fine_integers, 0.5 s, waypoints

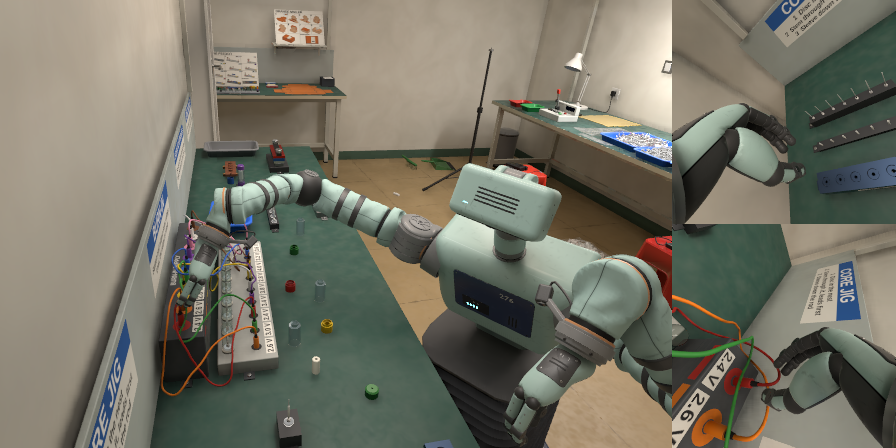R 670 -431 191, 34 -37 -86, 73 68 0, 27, tips 13 19 104, 20 58 105, 5 59 105. L 576 207 276, 0 0 -100, -99 17 0, 22, tips 12 -22 105, 20 -56 106, 6 -56 105. Base. Camera 1047 280 747, -68 -58 -45, -67 74 5
66985,-43118,19088,10589,24228,-2838,2663,1280,1946,10413,1969,5844,10489,546,5894,10531,57615,20743,27569,20256,-23989,-7,2160,1238,-2188,10492,2011,-5604,10555,571,-5611,10522,0,0,0

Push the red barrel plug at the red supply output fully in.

68007,-44131,16468,10589,24231,-2843,2369,1280,2051,10413,1966,5839,10491,544,5742,10533,57638,20724,27546,20263,-24001,-13,2213,1265,-2155,10489,2015,-5608,10553,568,-5615,10518,-4,-5,-3
